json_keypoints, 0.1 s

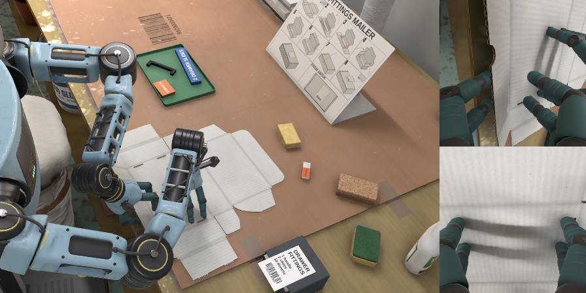R 469 -31 14, 1 0 -100, 23 -97 0, 112, tips 19 -66 131, 19 67 131, -19 67 131, -19 -66 131. L 351 -65 52, 49 12 -86, 83 22 51, 38, tips 19 25 130, 19 -29 131, -19 -29 131, -19 22 130. Base. Camera 270 -739 1061, 24 62 -75, 96 -28 8
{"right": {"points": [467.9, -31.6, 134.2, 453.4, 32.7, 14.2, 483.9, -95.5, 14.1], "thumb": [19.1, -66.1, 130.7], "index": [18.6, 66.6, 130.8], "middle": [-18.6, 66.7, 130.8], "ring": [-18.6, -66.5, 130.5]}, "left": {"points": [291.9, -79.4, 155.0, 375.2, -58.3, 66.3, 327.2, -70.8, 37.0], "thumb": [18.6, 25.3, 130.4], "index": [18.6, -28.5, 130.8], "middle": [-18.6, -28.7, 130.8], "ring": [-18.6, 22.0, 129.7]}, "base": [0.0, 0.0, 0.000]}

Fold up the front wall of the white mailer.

{"right": {"points": [467.6, -32.2, 126.0, 453.2, 27.2, 6.2, 481.6, -90.9, 5.8], "thumb": [18.5, -65.1, 131.9], "index": [18.6, 60.6, 132.8], "middle": [-18.6, 60.7, 133.3], "ring": [-18.6, -63.3, 131.8]}, "left": {"points": [303.0, -77.2, 162.2, 394.8, -53.4, 83.1, 349.6, -65.0, 48.5], "thumb": [18.6, 27.1, 130.9], "index": [18.6, -27.7, 131.6], "middle": [-18.6, -27.7, 131.7], "ring": [-18.6, 23.0, 130.7]}, "base": [0.1, 0.0, 0.000]}
